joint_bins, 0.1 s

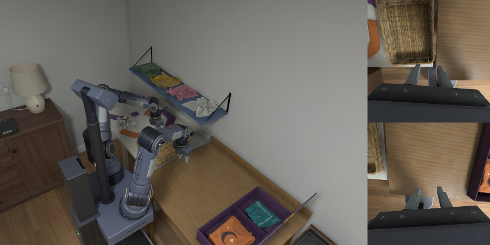R joints -53 22 -34 105 -11 56 15, 426 -103 322, 13 0 -99, 18 -98 2, 40. L joints 41 29 62 102 -51 70 32, 464 227 303, 13 0 -99, -8 -100 -1, 40. Torso joints 585. Base. Camera -317 -989 1445, 51 62 -60, 79 -61 4

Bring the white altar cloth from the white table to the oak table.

129 129 128 127 129 128 127 93 127 129 127 127 127 129 128 93 128 125 131 128
